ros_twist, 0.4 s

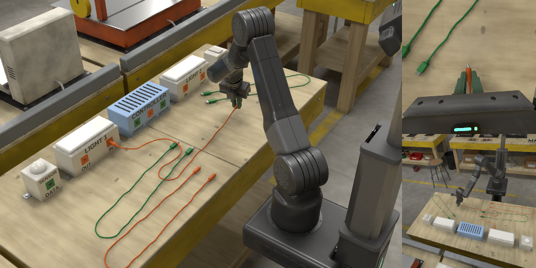R 524 -383 904, 4 -26 -97, -99 -17 0, 11. Base. Camera -352 974 1987, 49 -63 -61, -80 -60 -2

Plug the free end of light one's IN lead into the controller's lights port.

twist: {linear: {x: 0.049, y: 0.073, z: 0.081}, angular: {x: 0.00, y: 0.00, z: 0.68}}
gripper: {position: 0.000}
cmd_vel: {linear: {x: 0.000, y: 0.000}, angular: {z: 0.000}}
